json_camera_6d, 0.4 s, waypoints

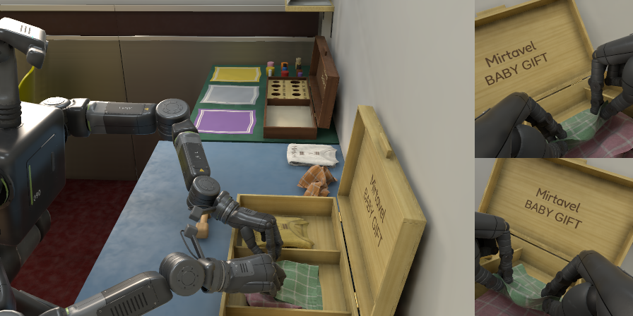R 73 263 974, 45 56 70, 87 -45 -20, 0, tips 15 36 124, 24 48 125, 7 48 124, -10 43 56, -22 42 51. L 79 232 1055, 40 92 1, -85 36 39, 0, tips 18 -35 125, 25 -49 125, 7 -45 125, -10 -43 55, -22 -42 51. Base. Camera 1561, -1 -88 -47
{"right": {"position": [0.073, 0.263, 0.974], "rotation": [-0.200, -0.698, 0.687, 0.870, -0.450, -0.203], "gripper": 0.000, "thumb": [0.015, 0.036, 0.124], "index": [0.024, 0.048, 0.125], "middle": [0.007, 0.048, 0.124], "ring": [-0.010, 0.043, 0.056], "little": [-0.022, 0.042, 0.051]}, "left": {"position": [0.079, 0.232, 1.055], "rotation": [-0.350, 0.162, -0.923, -0.849, 0.362, 0.386], "gripper": 0.000, "thumb": [0.018, -0.035, 0.125], "index": [0.025, -0.049, 0.125], "middle": [0.007, -0.045, 0.125], "ring": [-0.010, -0.043, 0.055], "little": [-0.022, -0.042, 0.051]}, "base": [0.000, 0.000, 0.000]}

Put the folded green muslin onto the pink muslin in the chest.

{"right": {"position": [0.069, 0.268, 0.976], "rotation": [-0.174, -0.714, 0.678, 0.905, -0.387, -0.175], "gripper": 0.000, "thumb": [0.019, 0.070, 0.109], "index": [0.018, 0.032, 0.118], "middle": [0.004, 0.036, 0.117], "ring": [-0.010, 0.043, 0.055], "little": [-0.021, 0.041, 0.051]}, "left": {"position": [0.075, 0.237, 1.059], "rotation": [-0.323, 0.150, -0.934, -0.889, 0.289, 0.354], "gripper": 0.000, "thumb": [0.020, -0.071, 0.108], "index": [0.019, -0.034, 0.118], "middle": [0.004, -0.032, 0.116], "ring": [-0.010, -0.044, 0.055], "little": [-0.021, -0.041, 0.051]}, "base": [0.000, 0.000, 0.000]}
